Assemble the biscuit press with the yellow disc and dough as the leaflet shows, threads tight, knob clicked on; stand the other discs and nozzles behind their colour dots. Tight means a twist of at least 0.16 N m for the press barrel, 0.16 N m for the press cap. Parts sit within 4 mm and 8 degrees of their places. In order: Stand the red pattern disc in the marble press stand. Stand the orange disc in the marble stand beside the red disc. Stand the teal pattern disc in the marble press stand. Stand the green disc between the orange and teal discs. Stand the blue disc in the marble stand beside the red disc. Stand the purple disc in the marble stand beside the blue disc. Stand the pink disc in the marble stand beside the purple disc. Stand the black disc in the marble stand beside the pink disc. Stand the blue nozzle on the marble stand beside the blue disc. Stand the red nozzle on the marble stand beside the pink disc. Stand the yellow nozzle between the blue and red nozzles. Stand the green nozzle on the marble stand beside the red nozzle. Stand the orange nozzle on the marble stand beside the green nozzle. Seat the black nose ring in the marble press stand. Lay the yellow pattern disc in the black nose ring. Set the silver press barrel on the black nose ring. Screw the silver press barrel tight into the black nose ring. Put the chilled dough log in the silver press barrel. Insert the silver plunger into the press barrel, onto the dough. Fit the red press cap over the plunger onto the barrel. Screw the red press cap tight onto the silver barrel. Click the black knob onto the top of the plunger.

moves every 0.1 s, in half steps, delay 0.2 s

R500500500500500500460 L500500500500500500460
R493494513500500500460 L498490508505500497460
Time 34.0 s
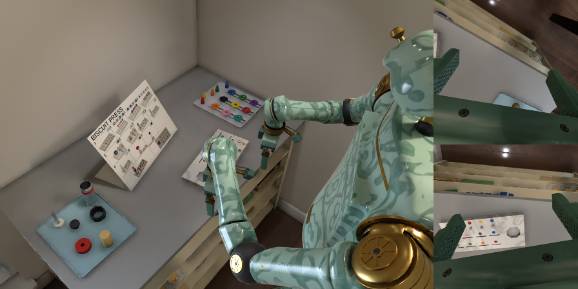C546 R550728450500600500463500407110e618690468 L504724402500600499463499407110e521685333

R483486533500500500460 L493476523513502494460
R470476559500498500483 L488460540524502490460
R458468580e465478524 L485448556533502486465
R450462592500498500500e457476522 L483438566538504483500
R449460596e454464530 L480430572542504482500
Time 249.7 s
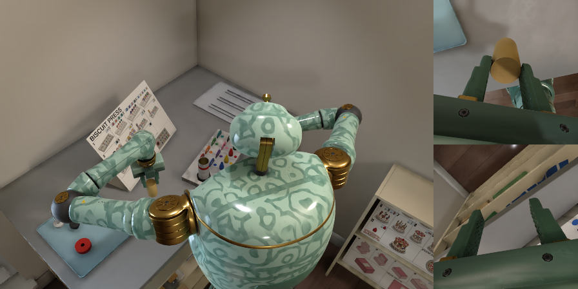C546 R553782481500600500409500458058e622704477 L445757443500600500593500537036e399708384

L595484579500504498500
L595490579502506498500
L595496579
L591500577502504498500
L586502574502504498500
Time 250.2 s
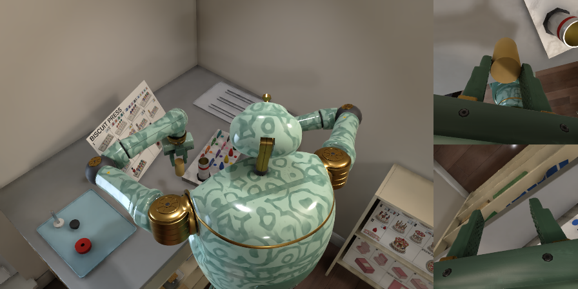C546 R553782481500600500409500458058e622704477 L471753464500600499594501533036e415706415

L573504563502504498500e579512554
L560506550
L540506534502502498500
L515502515
hold
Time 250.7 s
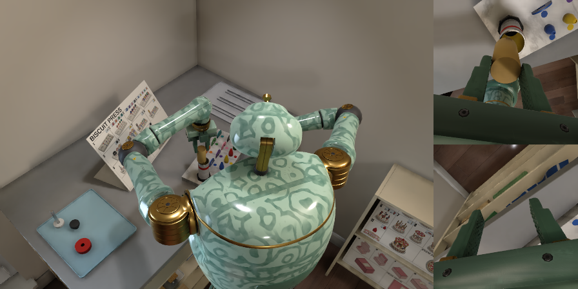C546 R553782481500600500409500458058e622704477 L489753480500600499595500530036e436707432

hold
hold
hold
L500506500498500500500
L500512500496500501500
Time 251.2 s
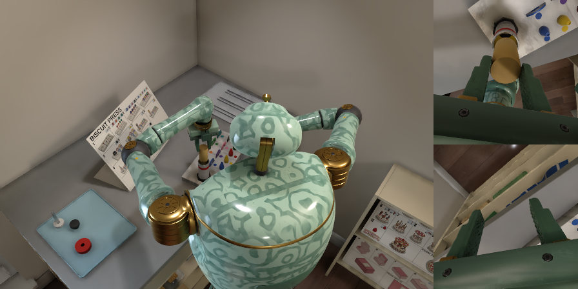C546 R553782481500600500409500458058e622704477 L491754482500600500595500530036e438708433

L500514500496500501500
L502512500498500500500
L500514500
L500514500
L498510498
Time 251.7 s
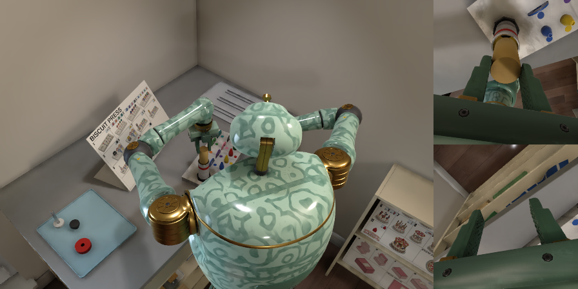C546 R553782481500600500409500459058e622704477 L491757482500600497595501530036e440709434

hold
L500500500
hold
hold
L500514498
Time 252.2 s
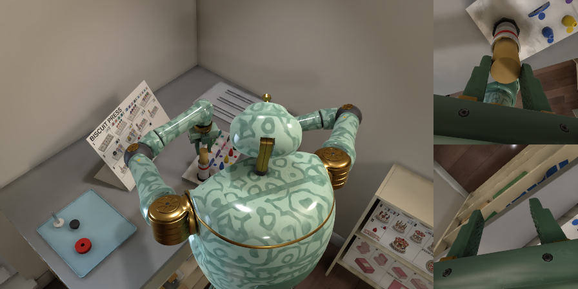C546 R553782481500600500409500458058e622704477 L491759482500600497596500530036e440711433

L500532498
L500544498
L500546500
L500538500
L500528498
